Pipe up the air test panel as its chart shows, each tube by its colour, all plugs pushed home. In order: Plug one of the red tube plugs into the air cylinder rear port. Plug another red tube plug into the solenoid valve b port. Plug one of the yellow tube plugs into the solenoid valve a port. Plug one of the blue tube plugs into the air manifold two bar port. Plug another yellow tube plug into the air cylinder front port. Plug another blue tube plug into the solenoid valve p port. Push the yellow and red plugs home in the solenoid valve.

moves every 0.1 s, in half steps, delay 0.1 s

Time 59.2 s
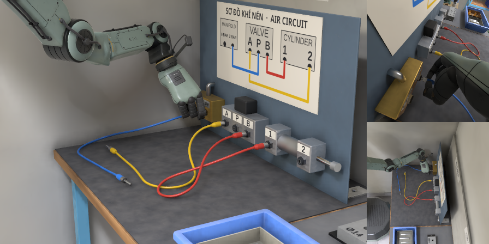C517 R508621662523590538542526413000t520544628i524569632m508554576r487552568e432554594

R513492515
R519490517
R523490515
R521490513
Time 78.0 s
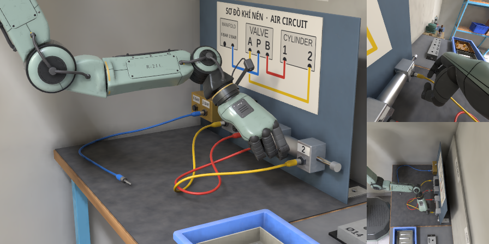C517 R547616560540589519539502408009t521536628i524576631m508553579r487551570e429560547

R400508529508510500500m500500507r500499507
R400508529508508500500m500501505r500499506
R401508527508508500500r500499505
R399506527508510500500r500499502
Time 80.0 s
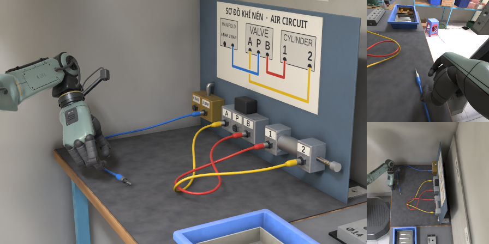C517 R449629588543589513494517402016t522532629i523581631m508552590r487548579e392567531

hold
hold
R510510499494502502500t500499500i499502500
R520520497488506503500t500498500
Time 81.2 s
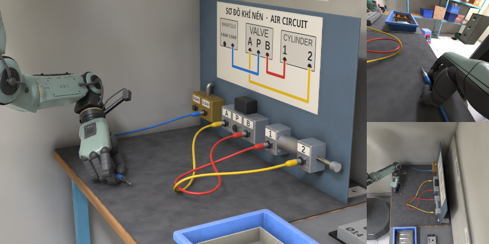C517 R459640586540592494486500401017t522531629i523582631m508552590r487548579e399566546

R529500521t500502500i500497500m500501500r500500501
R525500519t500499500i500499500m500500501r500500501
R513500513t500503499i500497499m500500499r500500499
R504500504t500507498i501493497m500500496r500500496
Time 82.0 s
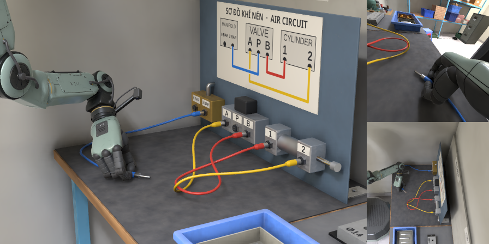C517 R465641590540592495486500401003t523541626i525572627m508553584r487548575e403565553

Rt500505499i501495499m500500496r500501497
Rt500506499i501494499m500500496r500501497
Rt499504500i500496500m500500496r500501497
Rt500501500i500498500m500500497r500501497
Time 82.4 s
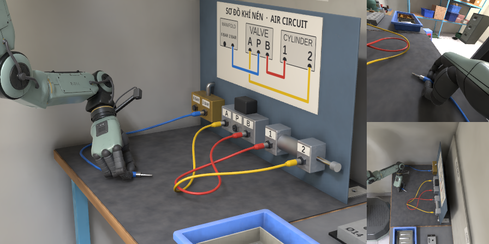C517 R465640591540592495486500401000t523542627i525570629m508553579r487549571e403565553

R502498500t500502499i500497499m500501498
R510484502500494500500t500503499r500501498
R520468507502486498500t500503499m500501499r500502499
R529454513502480498500
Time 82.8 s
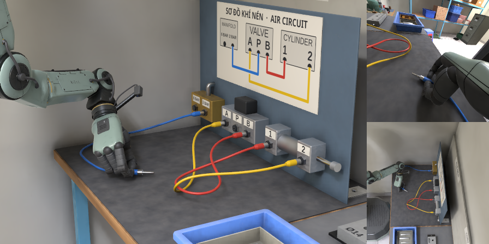C517 R466638591540592496489501401000t523542627i524570629m508554576r487551568e403565552

R541446518502478500500
R557442527500476502500
R566446533498478504500t501504499i501496499
R574450536498478504500t501505498i501495498
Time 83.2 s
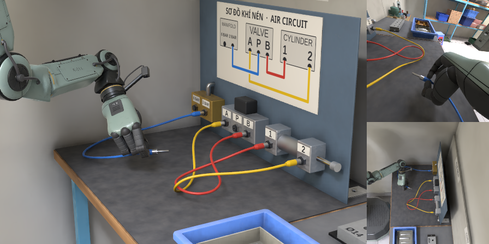C517 R477626596539592504507502400001t523542627i524570629m508554576r487552568e403565551

R578456538498478504500t500506498i501494497
R580468540498476504500t500507497i501493496
R582480540498474504500t501508497i502492496
R582492540498476502500t501509496
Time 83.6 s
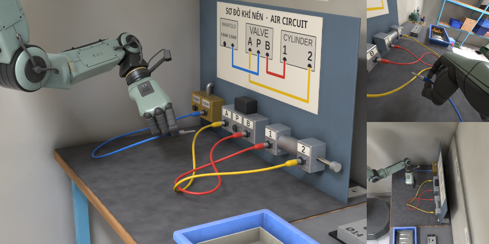C517 R494618605533594509524500403000t522542628i524570630m508554576r487552568e411563559

R578502540498478500500t501510496i501491495
R564512533500480502500i501490495
R551520525500482502500
R539522518500486500500
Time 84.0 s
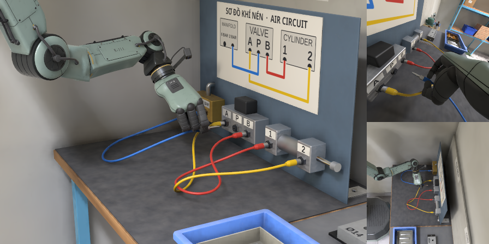C517 R510619613529595512540500408000t522543628i524570630m508554576r487552568e421558567

R529520515500490500500
R516512509502494500500
hold
hold
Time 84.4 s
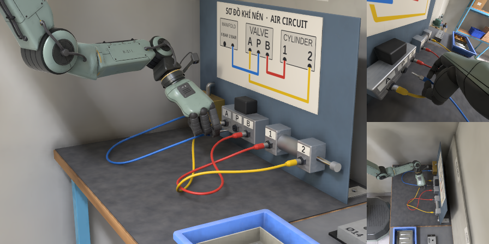C517 R515622616528595514546500411000t522543628i525569630m508554576r487552568e425555570

hold
R508500504498496500500
R516500509498492502500
R518500509
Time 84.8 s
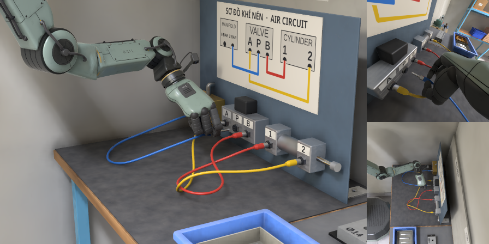C517 R516622617528595514548499412000t522543628i525569630m508554576r487552568e425555570

R514500507500498500500
R512498507500498500500
R510498504
R512500505
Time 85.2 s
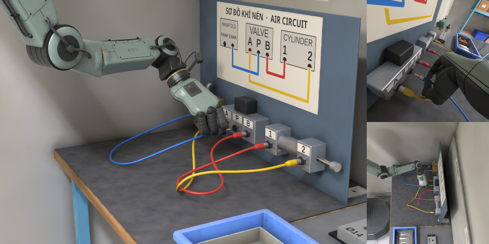C517 R519622618527595515550500413000t522543628i525569630m508554576r487552568e428554572

R512500505
hold
hold
hold
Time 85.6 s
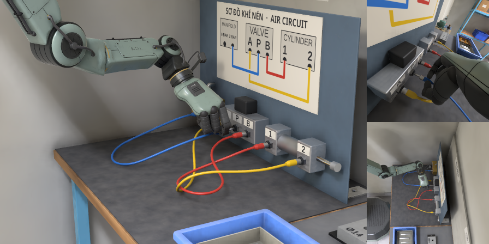C517 R521622619527595515549500413000t523543628i525569630m508554576r487552568e429552573

R504500504500506500500t501512494i502488493
R510500508500512500500t503520489i504481488m500500501r500499501
R513498511500510500500t504524486i505478485
R517498513i505477484r499500500
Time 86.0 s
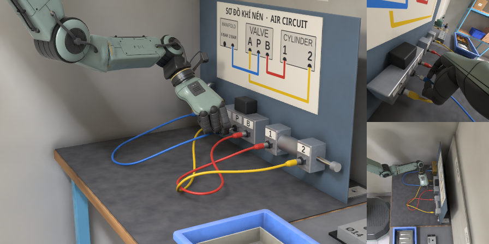C517 R522622620528595513545500410000t522543628i524570630m508554576r487551568e431550576

R519496513t505524486m500500499
R517494513i506476484
R513494517i505476484r500500499
R513492519
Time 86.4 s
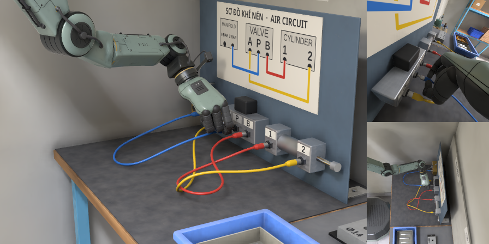C517 R524622621527595513543500410000t521545628i524570630m508554576r486552568e434548579

R515492517
R519492515
R519494513
R519496513
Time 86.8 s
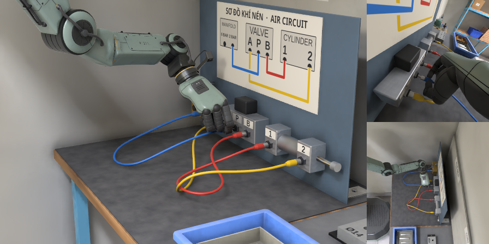C517 R524622621527595512543499410000t520545628i524570631m508554576r486552567e435547580

R519498515
R519498519
R523496523
R529492525
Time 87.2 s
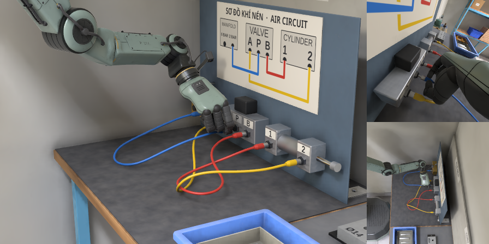C517 R524622621528595512543499410000t519545628i524570631m508554576r486552567e436546580

R531490524
R527494519
hold
R515494515
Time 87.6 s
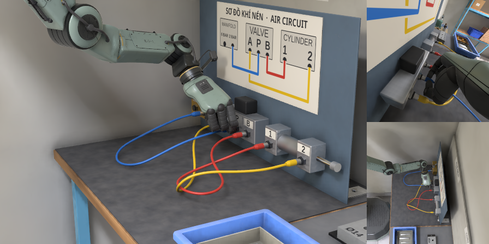C517 R527622622527595512543499410000t519545628i524570631m508554576r486552567e438544582

R511498511
R508500504
R504500502
R502502500
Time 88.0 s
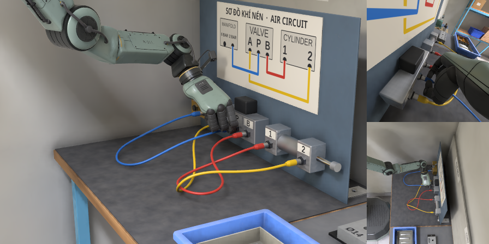C517 R527622622528595513543500410000t520545628i524570631m508554576r486552567e437545581

R502502500
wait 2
Rt502512494i502487493
Rt499500500i500499500
Rt500499500i500501500
hold
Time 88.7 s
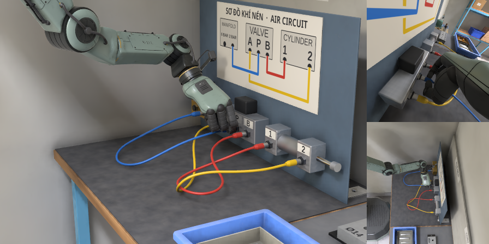C517 R527622622528595513544500410000t520544628i524570631m508554576r486552567e437545581

R502504500t501499500i500501500
Rt501499500i500501500
Rt501495500i500505500m500500501r500500501
Rt501492501i499507499m500499506r500498505
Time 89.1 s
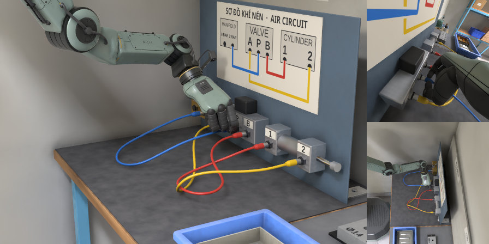C517 R527622622528595513544500410001t520542628i524572631m508554576r486552567e437545581

Rt502491501i499505499m500498509r501497508
Rt503491502i500501500m500498509r501497508
Rm500500507r500499506
Rt502493502m500501505r500500504
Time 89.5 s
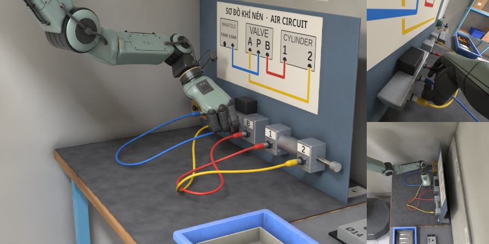C517 R527622621528595514544500410007t522538627i524577630m508552584r487548575e437546580

R496494504t501493501r500500503
R488476501i499501500
R474462493t500491501i499503500
R459454482t499498501
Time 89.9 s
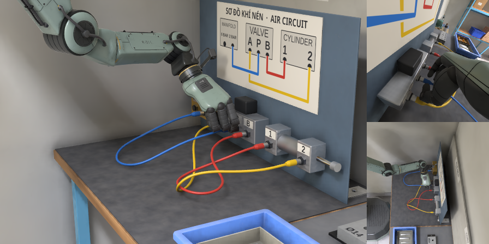C517 R526620622527595514544500410014t523532628i524577631m508553589r487548579e435547579

R447452473t499500500i499505500
R439452469t499499500i499506500
R436452467t499500500i500503500
R433454469t500496500i500505500
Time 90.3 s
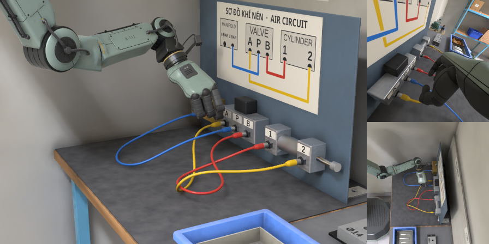C517 R515609616528595514544500410020t523529629i523583631m508553589r487548580e425556570

R437458471t500498500i500502500
R451466476t500495500i499505500
R467478482t498493504i498506504
R484490491t498494505
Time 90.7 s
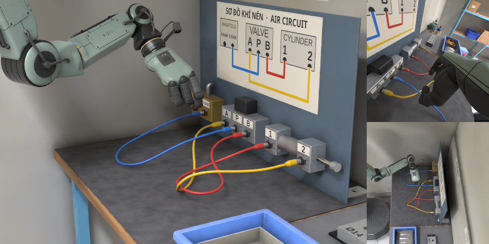C517 R502600610528595514544500410025t522526629i522587631m508553589r487548580e415561562

Ri499503503
Rt499499501
hold
Rt501500500
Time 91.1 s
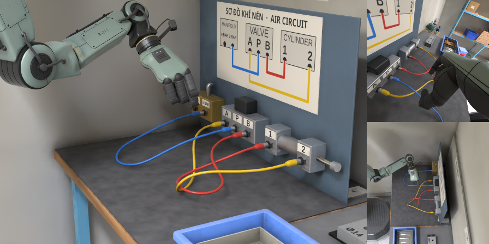C517 R500599609528595513544500410034t520520634i521593635m508553589r487548580e414561561

Rt501500500
hold
hold
hold
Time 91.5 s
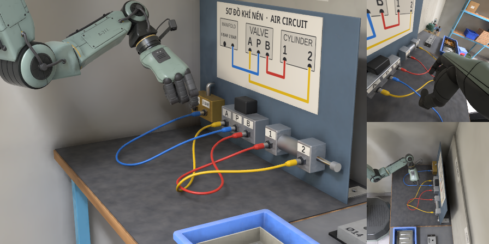C517 R500598609528595513544500410034t521520634i521593635m508553589r487548580e414561561

hold
hold
hold
hold
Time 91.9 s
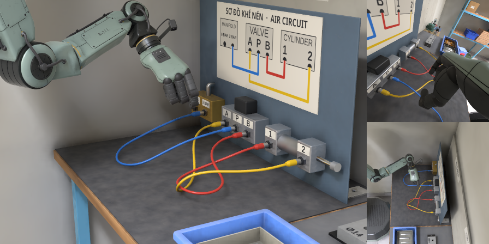C517 R500599609528595513544500410034t521520634i521593635m508553589r487548580e414561561

hold
hold
hold
hold
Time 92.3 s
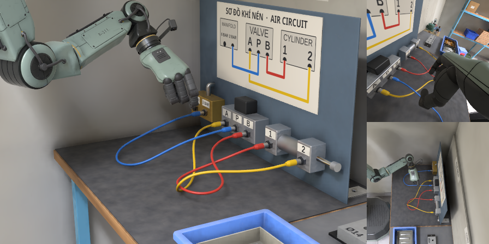C517 R500598609528595513544500410034t521520634i521593635m508553589r487548580e414561561

done
